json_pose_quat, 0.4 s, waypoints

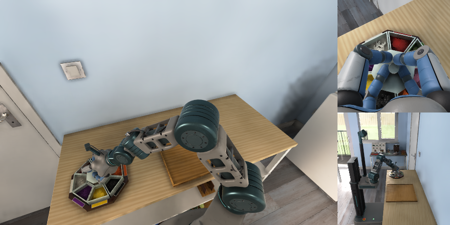R 462 325 98, 37 62 -69, 35 -78 -51, 20, tips 0 -16 153, 12 0 151, 0 23 156, -22 0 155. Base. Camera 20 134 723, 71 -26 -65, -34 -94 0
{"arm": {"position": [0.462, 0.325, 0.098], "rotation": [0.309, -0.913, -0.110, -0.240], "gripper": 0.020, "thumb": [0.000, -0.016, 0.153], "index": [0.012, 0.000, 0.151], "middle": [0.000, 0.023, 0.156], "ring": [-0.022, 0.000, 0.155]}, "base": [0.000, 0.000, 0.000]}

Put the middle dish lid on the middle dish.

{"arm": {"position": [0.461, 0.326, 0.078], "rotation": [0.306, -0.915, -0.100, -0.243], "gripper": 0.005, "thumb": [0.000, -0.018, 0.154], "index": [0.014, 0.000, 0.152], "middle": [0.000, 0.013, 0.152], "ring": [-0.013, 0.000, 0.152]}}
